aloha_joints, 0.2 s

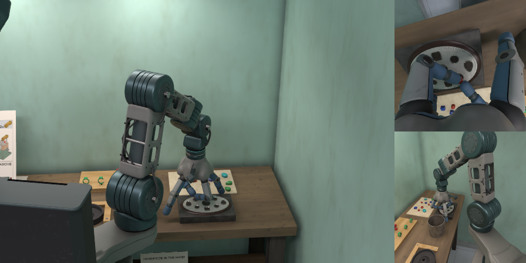R joints 40 -18 9 126 0 45 -67, 470 -221 27, 0 0 -100, 71 71 0, 5, tips 0 -12 127, 107 0 151, 0 12 127, -104 0 152. Torso joints 501. Base. Camera -1012 -436 951, 90 13 -42, 14 -99 1
[0.698, -0.312, 0.163, 2.195, -0.003, 0.786, -1.171, 0.03, 0.000, -0.012, 0.127, 0.107, 0.000, 0.151, 0.000, 0.012, 0.127, -0.104, 0.000, 0.152, 0.501, 0.000, 0.000, 0.000]

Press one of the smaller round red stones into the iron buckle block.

[0.697, -0.312, 0.179, 2.203, -0.002, 0.761, -1.170, 0.00, 0.000, -0.007, 0.123, 0.103, 0.000, 0.153, 0.000, 0.004, 0.120, -0.099, 0.000, 0.155, 0.501, 0.000, 0.000, 0.000]
